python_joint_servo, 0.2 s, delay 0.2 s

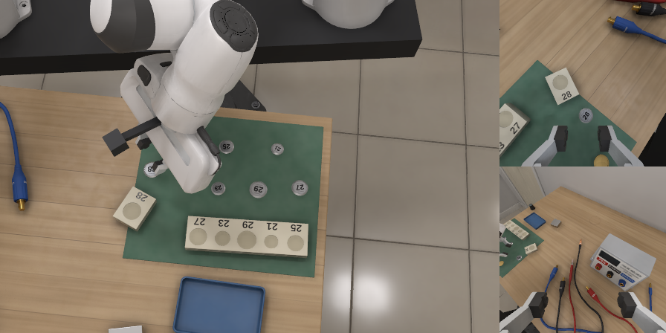R joints -39 -51 21 162 72 54 92, 447 -400 307, 66 36 -66, 46 -89 -1, 80. L joints -52 -70 94 139 112 66 100, 446 -15 82, 23 -46 -86, -87 -50 4, 34. Camera 846 90 999, -37 4 -93, 6 100 2
right.servo_j([-0.685, -0.882, 0.371, 2.821, 1.257, 0.938, 1.608])
right.gripper.move(0.080)
left.servo_j([-0.899, -1.214, 1.640, 2.430, 1.949, 1.147, 1.751])
left.gripper.move(0.034)

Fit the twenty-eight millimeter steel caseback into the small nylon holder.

right.servo_j([-0.685, -0.881, 0.371, 2.821, 1.257, 0.938, 1.607])
left.servo_j([-0.919, -1.252, 1.728, 2.401, 2.026, 1.116, 1.674])
